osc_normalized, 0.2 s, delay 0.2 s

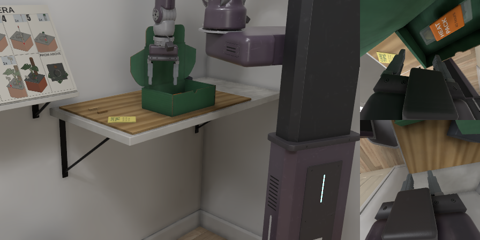R 451 -72 185, 0 0 -100, 93 38 0, 39. L 345 248 121, 2 0 -100, -36 -93 -1, 75. Base. Camera -1020 825 434, 86 -41 -29, -42 -91 3

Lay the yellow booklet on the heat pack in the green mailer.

[0.000, 0.000, 0.000, 0.000, 0.000, 0.000, 0.17, -0.073, 0.257, -0.093, -0.006, -0.005, 0.629, -0.70, 0.000, 0.000, 0.000]
